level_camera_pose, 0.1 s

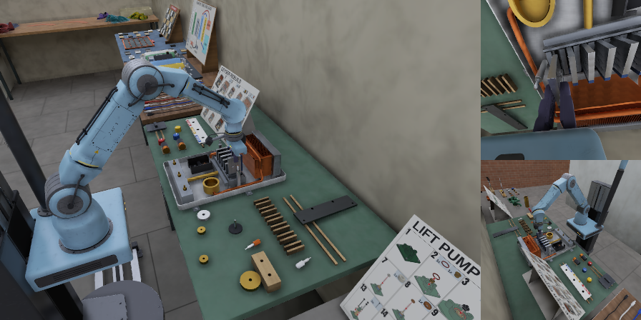R -42 657 973, -1 100 0, -38 0 93, 9. Base. Camera 772, -2 57 82, 100 3 0
R490664493499600500462500593009 B500500500

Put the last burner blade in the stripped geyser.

R489665493499600500462500593000
